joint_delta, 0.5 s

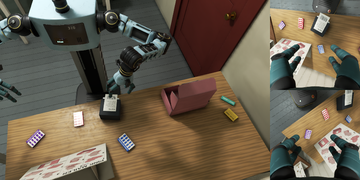R joints 57 66 -31 116 98 -104 -23, 427 -259 342, 11 30 -95, 33 89 32, 79, tips 19 -48 131, 19 48 131, -19 48 131, -19 -47 132. L joints 58 65 -33 116 98 -104 -23, 427 252 342, 10 -29 -95, -32 90 -30, 79, tips 19 48 131, 19 -48 131, -19 -48 131, -19 48 131. Torso joints 737. Base. Camera 890 298 1140, -50 3 -87, 6 100 0

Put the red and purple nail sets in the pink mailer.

R502498499501499499503501t500500500i500500500m500500500r500500500 L498503502500502502497499t500500500i500500500m500500500r500500500 B508472493
